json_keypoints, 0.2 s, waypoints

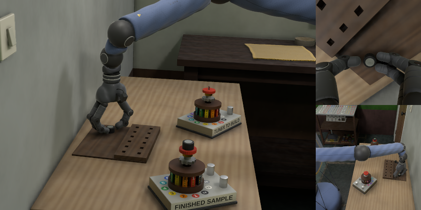R 985 -101 14, 0 0 -100, 80 60 0, 34, tips 0 -29 159, 15 28 160, -15 28 160. Base. Camera 789 1602 718, 2 -94 -33, -100 -3 4
{"arm": {"points": [985.4, -100.3, 134.0, 963.8, -116.8, 14.0, 1006.9, -84.2, 13.9], "thumb": [0.0, -28.9, 159.1], "index": [15.2, 27.6, 160.5], "middle": [-15.2, 27.6, 160.3]}, "base": [0.0, 0.0, 0.000]}

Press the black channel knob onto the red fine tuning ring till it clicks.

{"arm": {"points": [985.5, -100.3, 134.0, 972.3, -110.3, 14.0, 998.6, -90.4, 14.0], "thumb": [0.0, -16.9, 159.1], "index": [15.2, 15.7, 160.5], "middle": [-15.2, 15.5, 160.3]}, "base": [-0.1, -0.1, 0.000]}
